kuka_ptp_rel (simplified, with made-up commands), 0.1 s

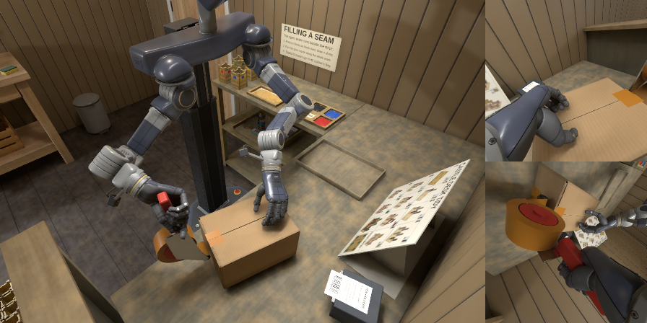R joints 93 58 -46 92 90 -79 -143, 469 -531 314, 92 -31 -23, 16 85 -50, 0, tips 37 71 92, 22 56 125, 6 28 78, -9 27 75, -20 28 72. L joints -16 65 -67 63 36 -51 62, 511 -280 164, -7 -44 -89, -92 38 -12, 48, tips 15 -15 124, 21 -78 125, 4 -78 125, -13 -80 122, -27 -81 109. Torso joints 612. Base. Camera 833 -681 862, -52 53 -67, 74 68 -3

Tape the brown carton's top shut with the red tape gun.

L: GRIP(50.1)
